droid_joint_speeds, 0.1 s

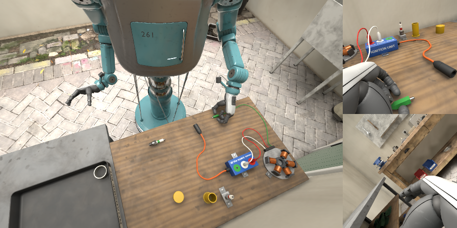R joints -35 4 5 76 54 61 71, 190 -433 744, 99 -17 1, -17 -98 -7, 96, tips 15 -12 123, 21 106 124, 4 106 125. L joints -28 20 10 122 40 -44 20, 331 263 781, 13 -50 -85, -97 -26 0, 12, tips 17 -28 106, 17 -66 108, 7 -43 74. Torso joints 322. Base. Camera 661 -16 1460, -47 8 -88, 8 100 5

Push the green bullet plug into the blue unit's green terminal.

[0.00, 0.00, 0.00, 0.00, 0.00, 0.00, 0.00, 0.00, 0.000, 0.000, 0.000, 0.000, 0.000, 0.000, 0.000, 0.000, 0.000, -0.01, 0.00, 0.00, 0.00, 0.00, 0.01, -0.01, 0.88, 0.000, 0.000, 0.000, 0.000, 0.000, 0.000, 0.000, 0.000, 0.000, 0.000, 0.000, 0.000, 0.00]
